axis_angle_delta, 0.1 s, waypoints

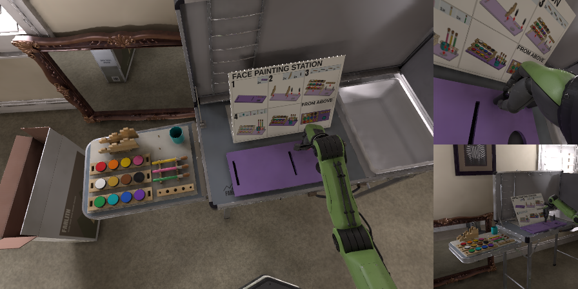R 669 -408 855, 0 0 -100, 78 -63 0, 12, tips 16 27 124, 16 65 125, 6 45 69, -10 42 61. Base. Camera 480 49 1691, 37 -17 -91, -46 -89 -2

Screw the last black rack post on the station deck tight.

position: 0.0 -0.1 0.0; gripper: 0.7; thumb: -1.3 0.5 0.0; index: 1.2 -0.4 0.0; middle: 0.0 0.0 -0.1; ring: 0.0 0.0 -0.1
base: -0.1 0.0 0.0
